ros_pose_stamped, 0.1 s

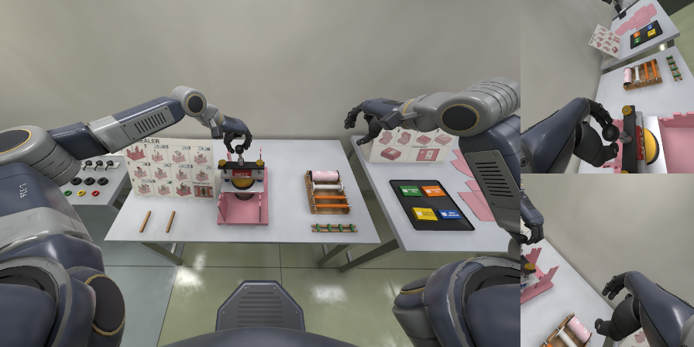R 502 -270 1193, 25 7 -97, 93 25 26, 43, tips 14 18 125, 24 75 125, 6 76 125, -10 40 66, -21 39 60. L 569 78 1069, 2 2 -100, -51 86 0, 35, tips 15 -22 124, 23 -72 125, 6 -72 125, -10 -40 61, -21 -39 55. Base. Head 0 52. Camera 109 0 1511, 61 0 -79, 0 -100 0
right_pose: {position: {x: 0.5021, y: -0.2704, z: 1.1934}, orientation: {x: 0.605, y: 0.786, z: 0.104, w: 0.078}}
right_gripper: {position: 0.0427}
right_thumb: {thumb_x: 0.0145, thumb_y: 0.0179, thumb_z: 0.1245}
right_index: {index_x: 0.0242, index_y: 0.0754, index_z: 0.1252}
right_middle: {middle_x: 0.0062, middle_y: 0.0758, middle_z: 0.1254}
right_ring: {ring_x: -0.0097, ring_y: 0.0402, ring_z: 0.0659}
right_little: {little_x: -0.0209, little_y: 0.0388, little_z: 0.0597}
left_pose: {position: {x: 0.5694, y: 0.0782, z: 1.0694}, orientation: {x: -0.264, y: 0.965, z: 0.006, w: 0.013}}
left_gripper: {position: 0.0345}
left_thumb: {thumb_x: 0.0148, thumb_y: -0.0223, thumb_z: 0.1237}
left_index: {index_x: 0.0233, index_y: -0.0718, index_z: 0.1253}
left_middle: {middle_x: 0.0062, middle_y: -0.0717, middle_z: 0.1249}
left_ring: {ring_x: -0.0101, ring_y: -0.0399, ring_z: 0.0614}
left_little: {little_x: -0.0214, little_y: -0.0389, little_z: 0.0555}
base: {forward: 0.0000, left: 0.0000, turn_left: 0.000}
head: {pan: 0.000, tilt: 0.908}

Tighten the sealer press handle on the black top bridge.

right_pose: {position: {x: 0.5022, y: -0.2707, z: 1.1927}, orientation: {x: 0.605, y: 0.786, z: 0.104, w: 0.078}}
right_gripper: {position: 0.0431}
right_thumb: {thumb_x: 0.0146, thumb_y: 0.0180, thumb_z: 0.1246}
right_index: {index_x: 0.0240, index_y: 0.0763, index_z: 0.1252}
right_middle: {middle_x: 0.0062, middle_y: 0.0757, middle_z: 0.1255}
right_ring: {ring_x: -0.0098, ring_y: 0.0402, ring_z: 0.0655}
right_little: {little_x: -0.0206, little_y: 0.0387, little_z: 0.0597}
left_pose: {position: {x: 0.5685, y: 0.0778, z: 1.0687}, orientation: {x: -0.415, y: 0.910, z: 0.008, w: 0.012}}
left_gripper: {position: 0.0347}
left_thumb: {thumb_x: 0.0149, thumb_y: -0.0220, thumb_z: 0.1238}
left_index: {index_x: 0.0233, index_y: -0.0722, index_z: 0.1252}
left_middle: {middle_x: 0.0065, middle_y: -0.0721, middle_z: 0.1249}
left_ring: {ring_x: -0.0101, ring_y: -0.0404, ring_z: 0.0639}
left_little: {little_x: -0.0211, little_y: -0.0397, little_z: 0.0576}
base: {forward: 0.0000, left: -0.0002, turn_left: 0.000}
head: {pan: -0.003, tilt: 0.906}
